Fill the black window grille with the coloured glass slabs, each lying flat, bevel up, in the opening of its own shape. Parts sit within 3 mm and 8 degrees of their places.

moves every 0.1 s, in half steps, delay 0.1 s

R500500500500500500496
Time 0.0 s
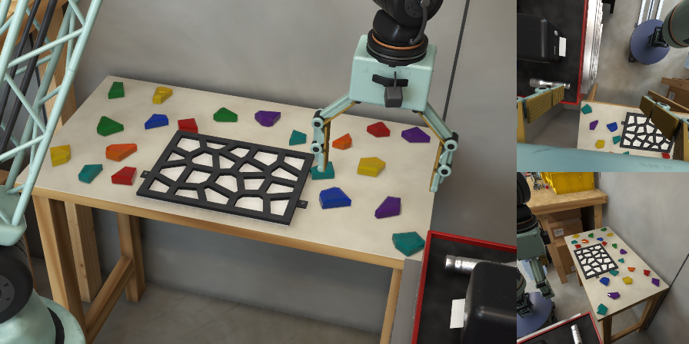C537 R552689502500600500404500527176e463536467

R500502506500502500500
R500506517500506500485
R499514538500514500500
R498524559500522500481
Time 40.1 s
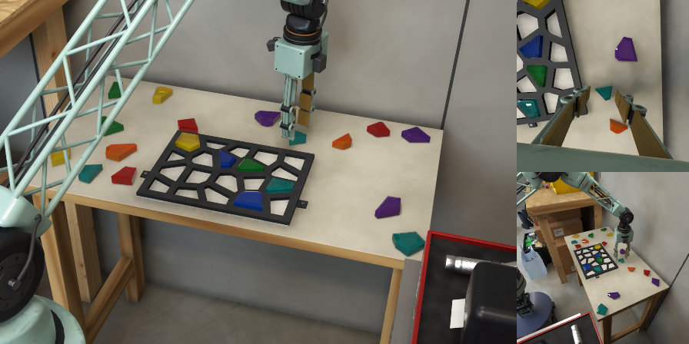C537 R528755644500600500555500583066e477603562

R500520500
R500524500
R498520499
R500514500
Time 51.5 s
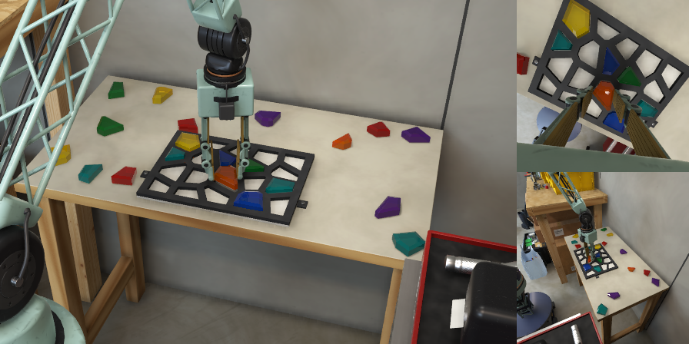C537 R485756597500600500600500510052e456570545

R498508499
R500510500
R500508500
R500506500500500500510
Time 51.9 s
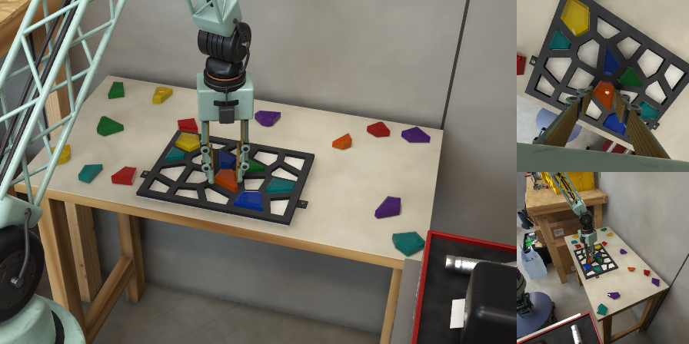C537 R485759597500600500600500510052e457571546

R500502500500500500506
hold
R500500500
hold
hold
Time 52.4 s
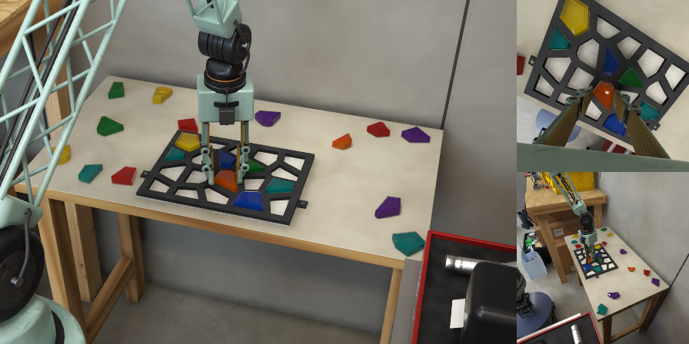C537 R485759597500600500600500510053e457572546

hold
hold
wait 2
R500486500
R499470502
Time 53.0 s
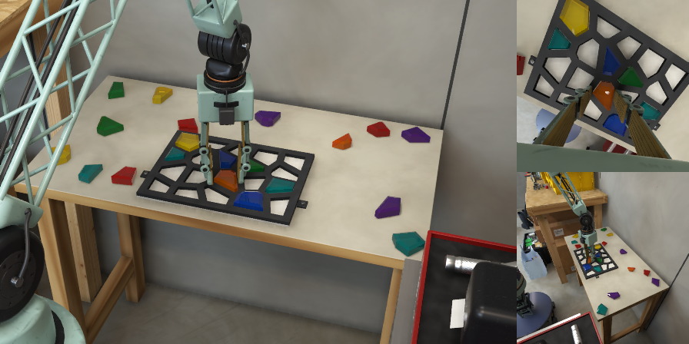C537 R485759597500600500600500510058e457571545

R495460509
R490460522500498500503
R482470545
R472480566498496499505
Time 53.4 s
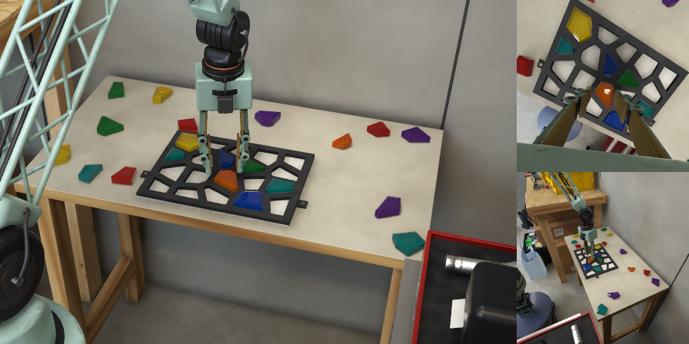C537 R483750601500600500599500510059e453567543

R460492594498492499500
R452498610500492500500
R450502616502492501500
R449502618504490501500
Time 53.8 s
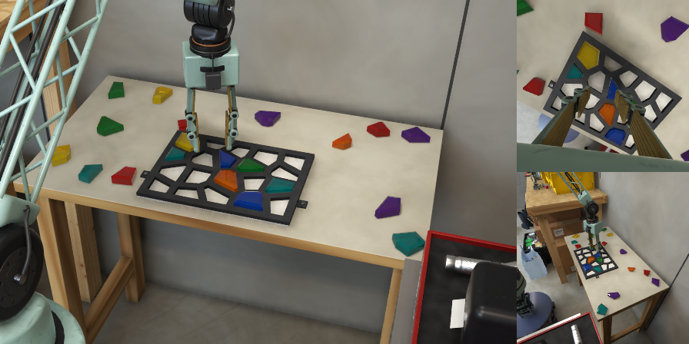C537 R474748622500600498599500515063e445574555

R449506620504490501500
R451512614504492501503
R459518598504494499500
R467524580504494499500
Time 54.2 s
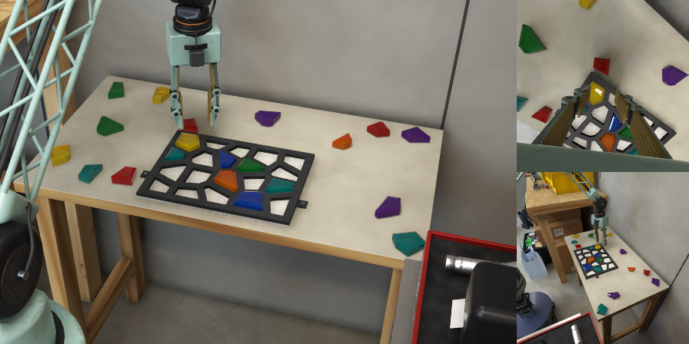C537 R463750647500600498598500522065e437586567

R479526554
R489522532506498502500
R496512511
hold
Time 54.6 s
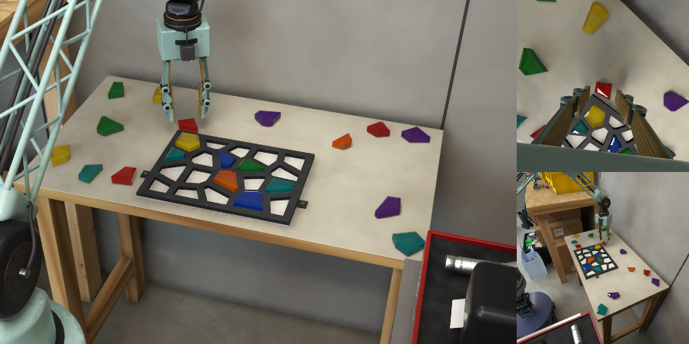C537 R458754657500600498597500524066e436592573

hold
hold
hold
R500510500500500500492
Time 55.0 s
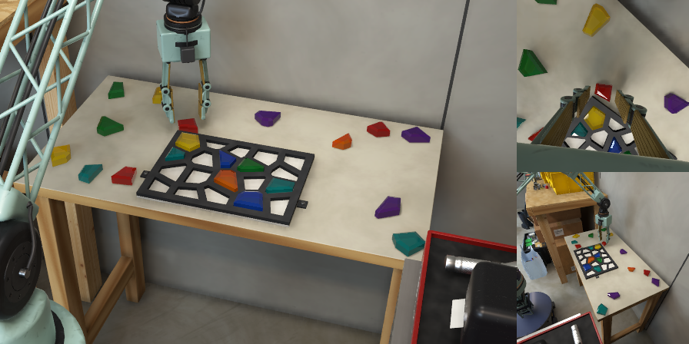C537 R458755657500600500597500524066e436591572

R500520500
R499524502500498500500
R500520500
R500514500
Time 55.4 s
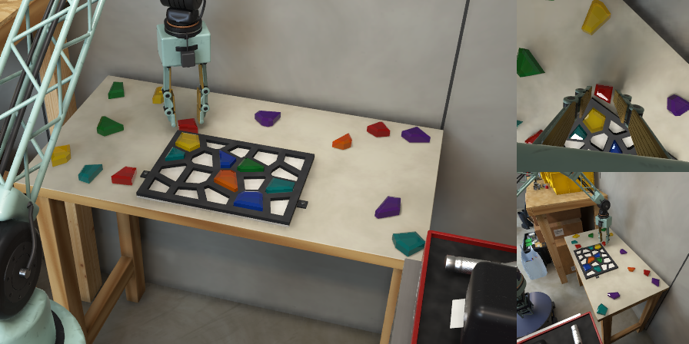C537 R458759657500600499597500525058e436594574

R500510500
hold
hold
R500500500500500500473
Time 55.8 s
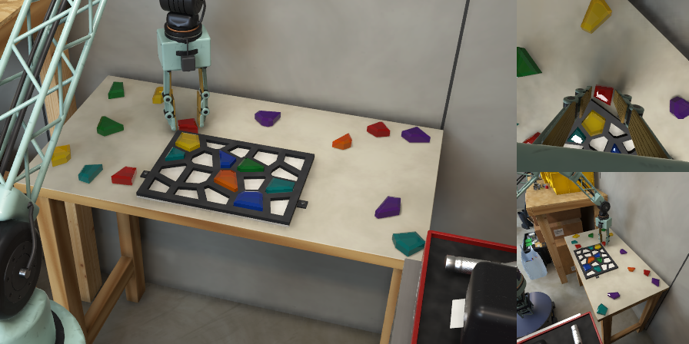C537 R458761657500600500597500525058e436595574

hold
hold
hold
hold
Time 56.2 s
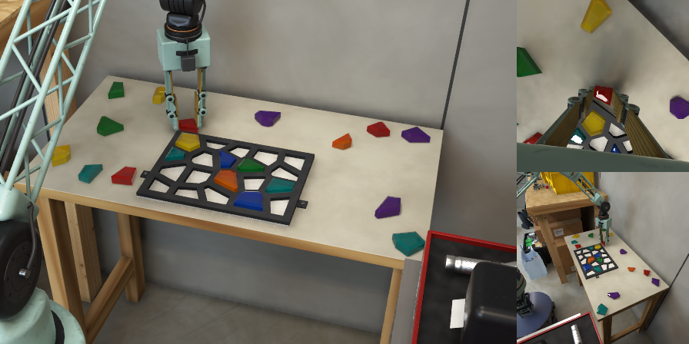C537 R458761657500600500597500525045e436595574

hold
R500486500
R501470498
R500458494500494500500
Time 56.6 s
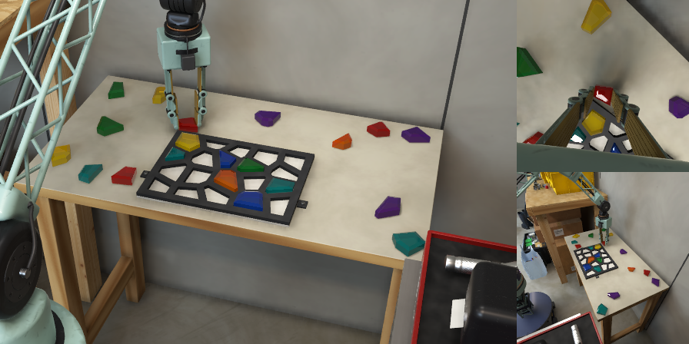C537 R458758657500600500597500525045e436593573

R500458489500486500500
R495462477500474500500
R493468466500460500500
R492476452498446499500
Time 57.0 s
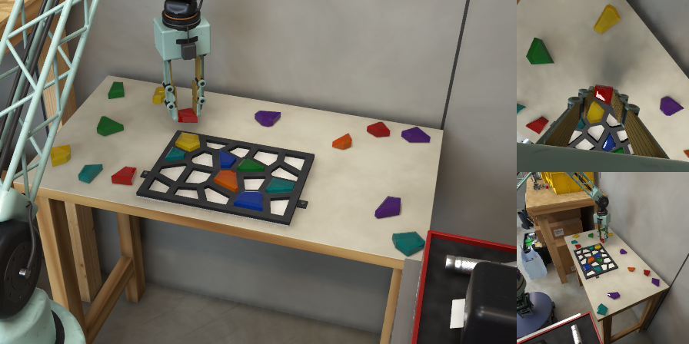C537 R457749652500600501590499544045e435585567

R491486443497436501500
R490492439497430501500
R490496439497430501500
R488500438496430501500
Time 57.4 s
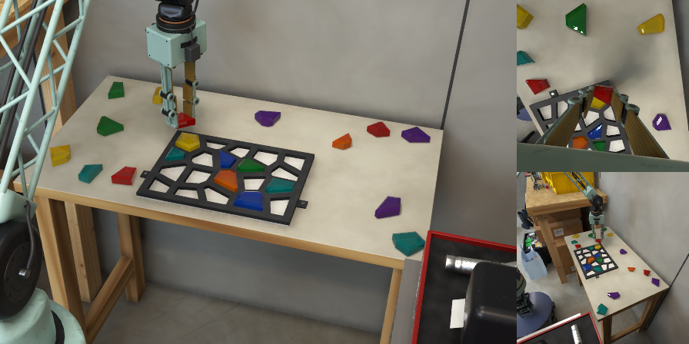C537 R455747639500600502556499583045e434576560

R488500438496430499500
R487500440498430499500
R489498441497430501500
R490500439496430501500
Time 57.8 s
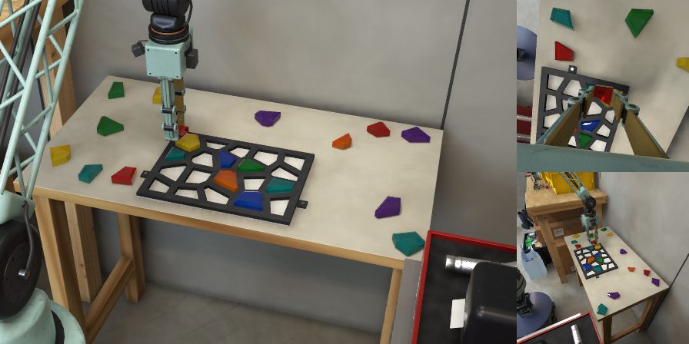C537 R453748626500600502505498600045e433570554

R490500439496430501500
R487498440498430499500
R487498440497430501500
R488498438497430501500
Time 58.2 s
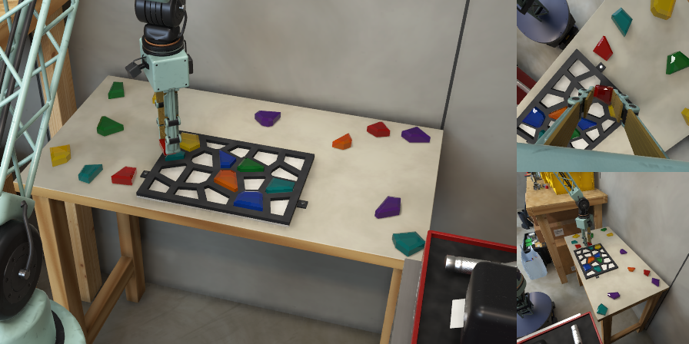C537 R450747612500600501453499588045e432564549

R490502439497430501500
R490508439498430499500
R489516441496432499500
R490524450496442499500
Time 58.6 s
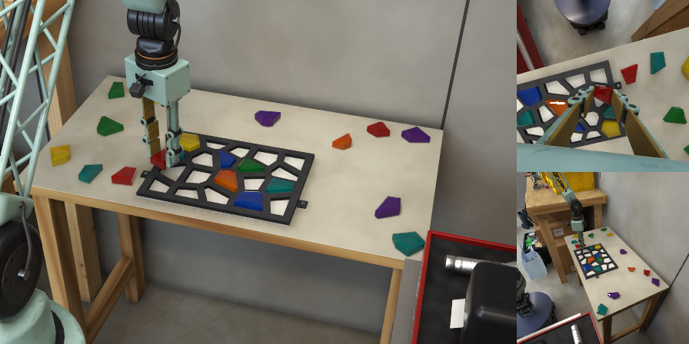C537 R448749599500600501414500551045e432561544

R493526461497454501500
R497522473497468501500
R498518482497482501500
R498510493498492499500
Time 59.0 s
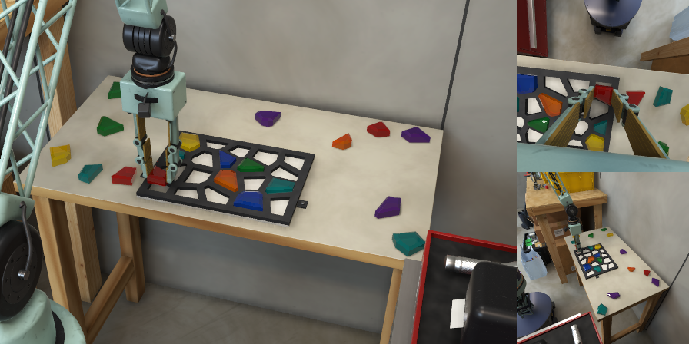C537 R447754592500600500404500528045e433562546

R500504500
hold
hold
hold
R500502500
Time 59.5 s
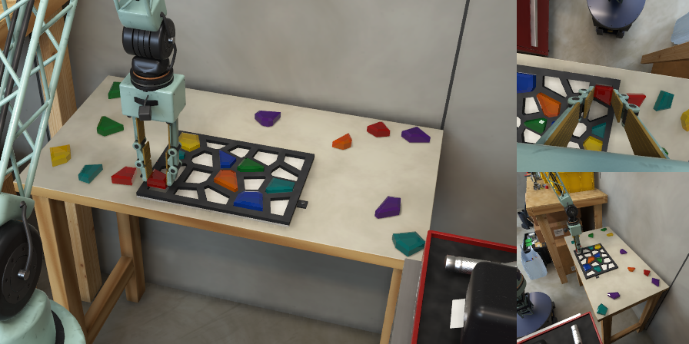C537 R447755592500600500404500527045e433563546

R500508500500502500500
R500510500
R500510500
R500510500
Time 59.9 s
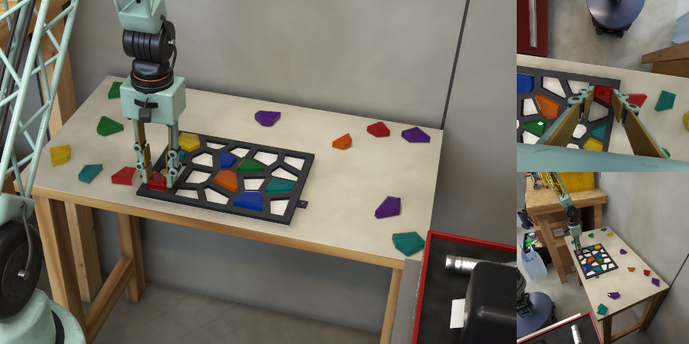C537 R447757592500600500404500528045e433564548

R500510500
R501508498
R501506498500500500510
R500504500500500500506
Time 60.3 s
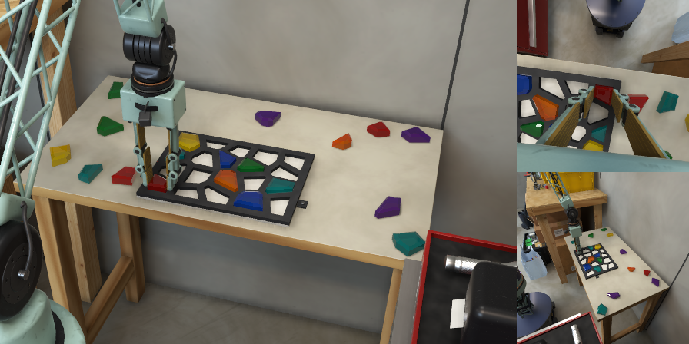C537 R447759592500600500404500528045e434565549

hold
hold
hold
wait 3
R500484500
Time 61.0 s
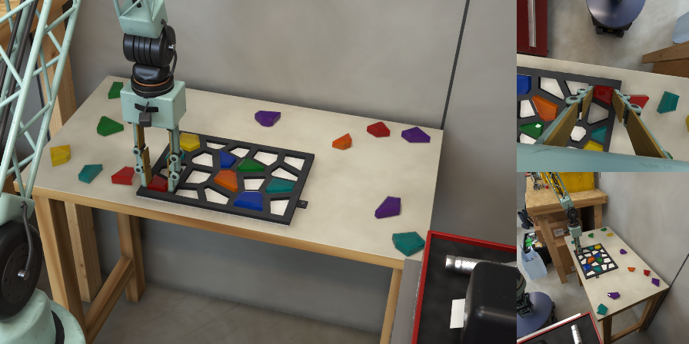C537 R447759592500600500404500528051e434565549

R498470499
R491460501
R480462508500502500500
R459468515500504500500
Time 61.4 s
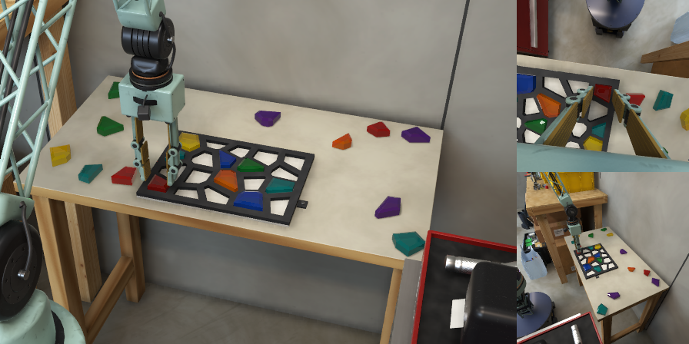C537 R446752592500600500404500528051e431560544

R439480523500504500503
R416492532500506500500
R400498536499506502505
R392504540499506502500
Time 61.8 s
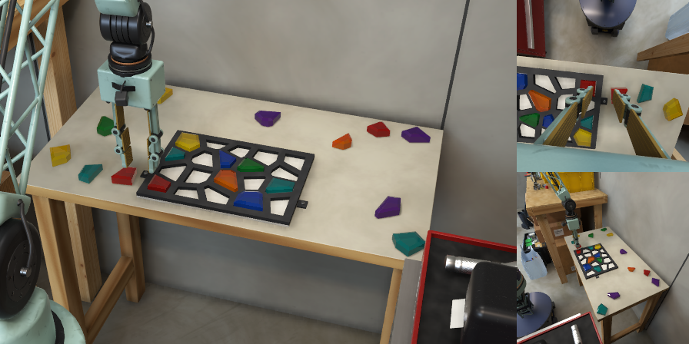C537 R431749598501600500405501532056e418559546

R395508537501508503500
R409516533501508503500
R427524525
R453526517501502504500
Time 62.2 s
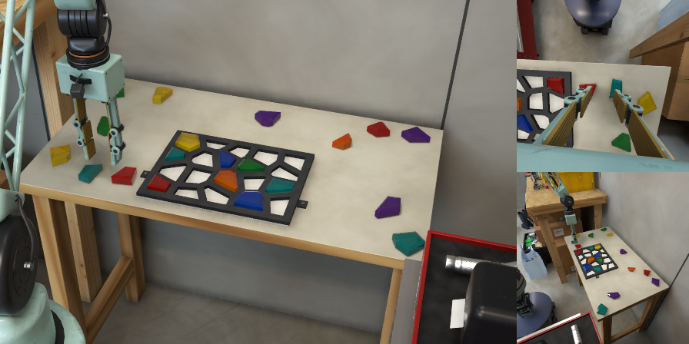C537 R410751605502600499407502537056e405563551

R473522510502502505500
R489512502
hold
R502500501
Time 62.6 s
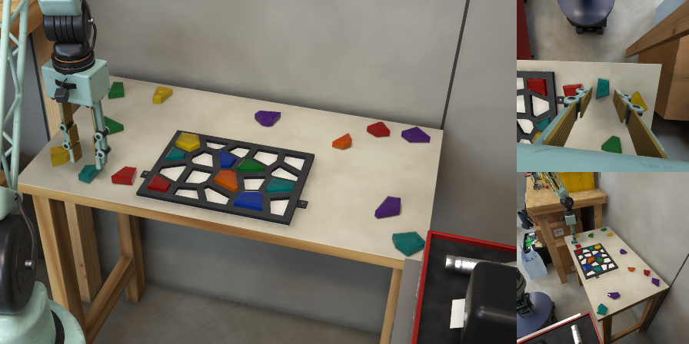C537 R404755607501600500407501538056e403565554

hold
hold
hold
R500510500500500500493
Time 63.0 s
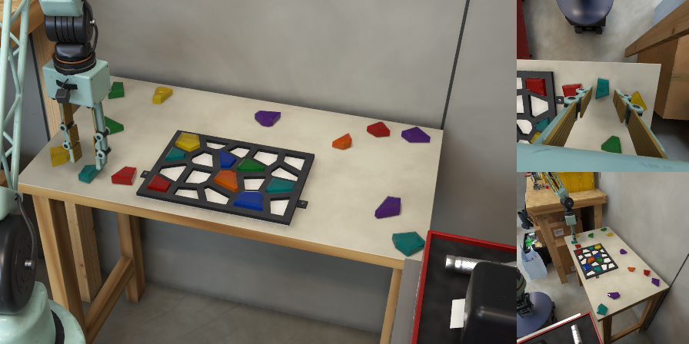C537 R404755607500600500407500538056e403565554

R500520500
R500524500
R500520500
R500514500
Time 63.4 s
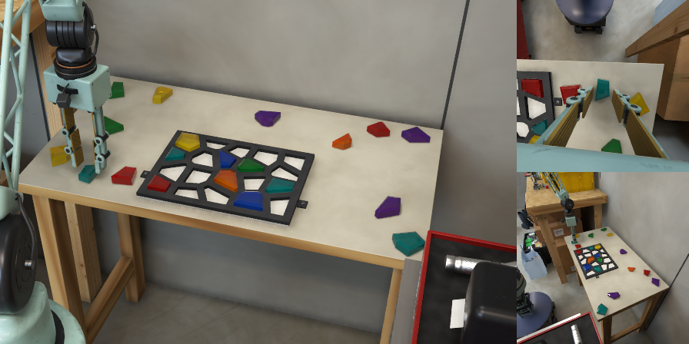C537 R404759607500600500407500538049e403568557

R500510500
hold
hold
R500500500500500500473
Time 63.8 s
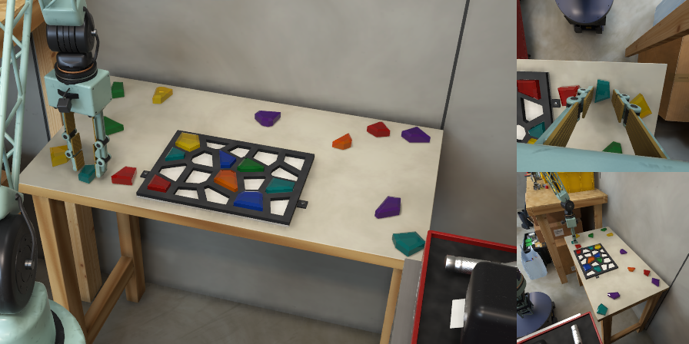C537 R404761607500600500407500538049e403569558

hold
hold
hold
hold
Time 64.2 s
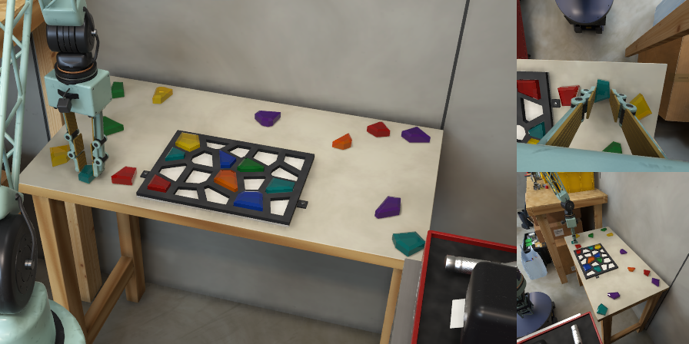C537 R404761607500600500407500538036e403569558

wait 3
R500484500
R500470500500502500500
R508460496500506500500
R519458494500512500500
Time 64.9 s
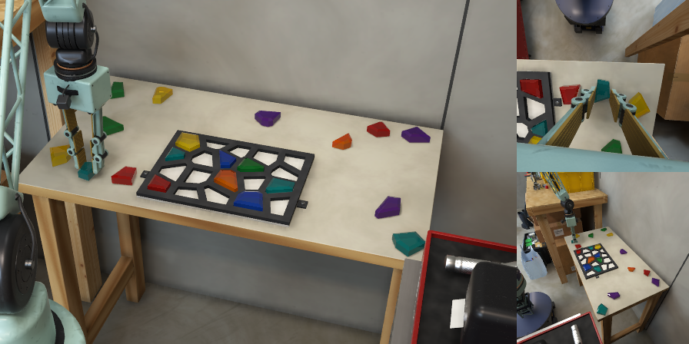C537 R404756607500600500408500539036e404565554

R539460486500524500500
R556468480498538499500
R575480474497552501500
R590488469498562499500
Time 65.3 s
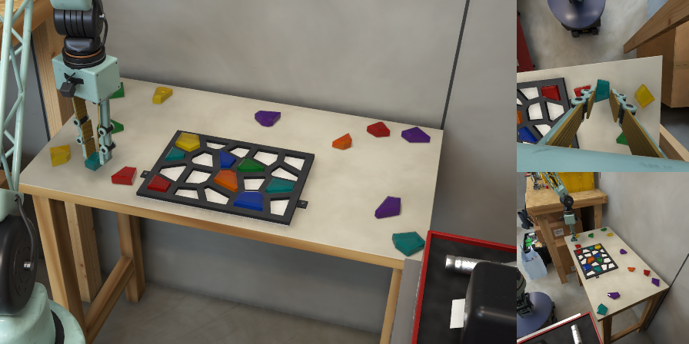C537 R414749604500600500419499559036e412560547

R599494466499566497500
R599498466499566497500
R597500467499566497500
R598502465499568497500
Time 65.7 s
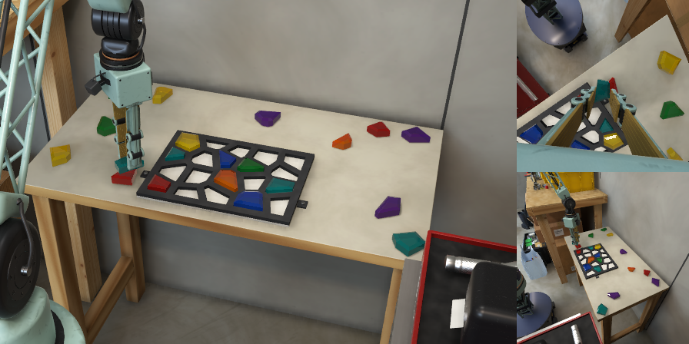C537 R436748597498600501458499591036e426558542

R599508466497568497500
R597518467497564497500
R582524472497556497500
R566526477499544496500
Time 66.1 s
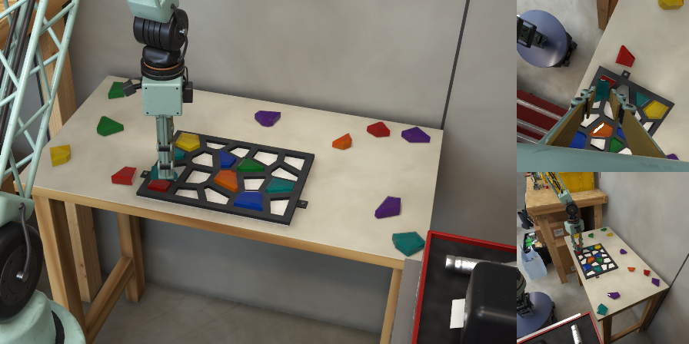C537 R457750589498600500507500600036e441560540

R544524484499528496500
R524522492499516496500
R510512497499508496500
R503504499499502497500
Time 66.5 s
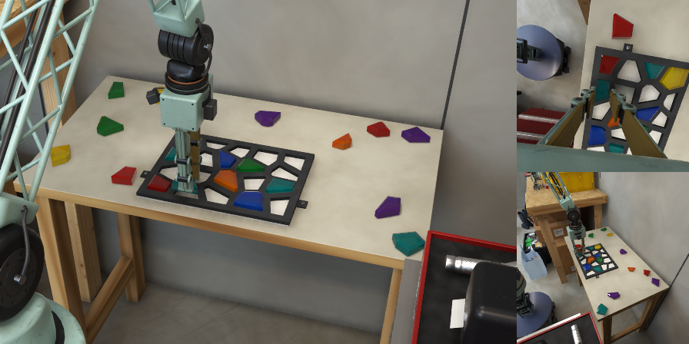C537 R465755586499600500527500596036e446563542

hold
R499500502
hold
hold
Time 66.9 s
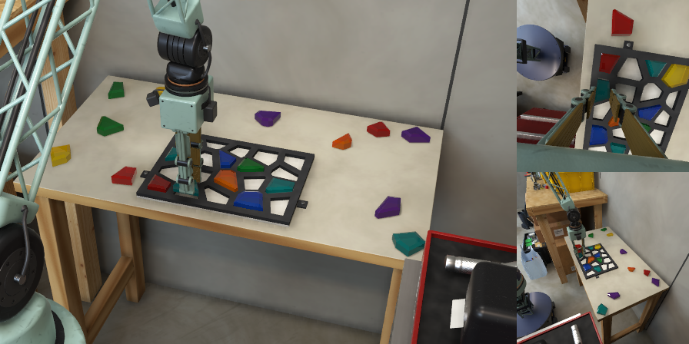C537 R465755586500600500527500596036e446563542

R500502500
R500504500
R500508500
R500510500
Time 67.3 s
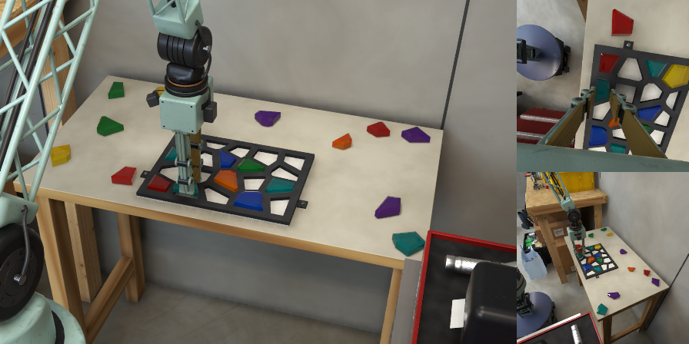C537 R465756586500600500527500596036e446564543

R500510500
R500510500
R500510500
R500508500
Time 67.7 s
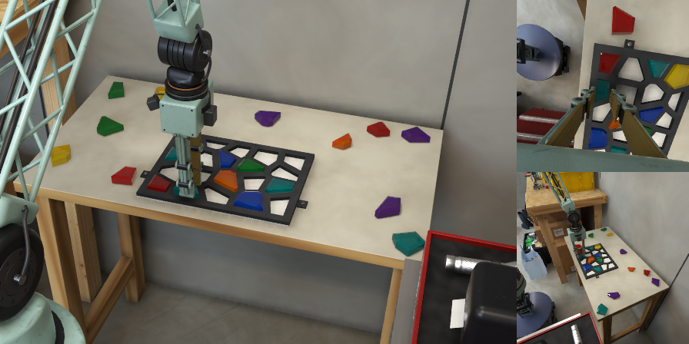C537 R465758586500600500527500596036e447565544

R500504500500500500510
R500502500500500500506
R500500500
hold
